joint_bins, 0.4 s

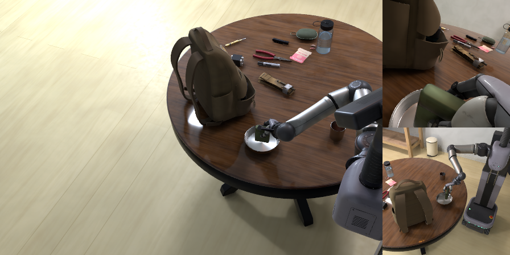R joints 82 75 74 121 28 81 -27, 486 -313 866, 52 9 -85, 16 -99 0, 17, tips 12 24 104, 20 53 105, 5 54 105, -9 36 47. Torso joints 759. Camera 96 790 2268, 37 -55 -75, -89 -45 -11

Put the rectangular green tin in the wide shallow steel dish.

128 126 127 126 128 127 129 7 128 128 128 128 128 128 128 128 128 128 128 128 128
